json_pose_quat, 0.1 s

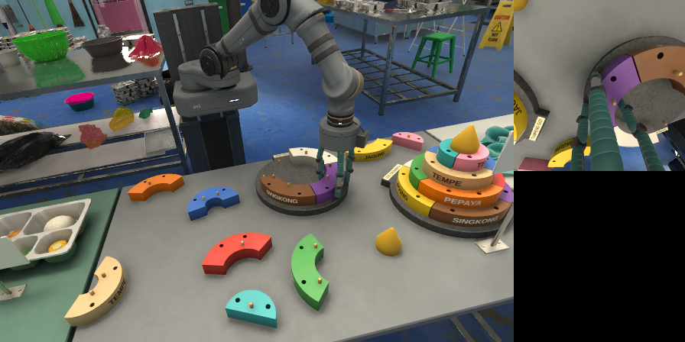R 506 340 45, -1 0 -100, 28 -96 0, 71. Base. Camera 1134 49 582, -81 9 -57, 18 98 -10
{"arm": {"position": [0.506, 0.340, 0.045], "rotation": [0.001, -0.990, -0.141, 0.007], "gripper": 0.071}, "base": [0.000, 0.000, 0.000]}

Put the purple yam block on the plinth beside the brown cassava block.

{"arm": {"position": [0.506, 0.340, 0.044], "rotation": [0.002, -0.990, -0.141, 0.009], "gripper": 0.082}}
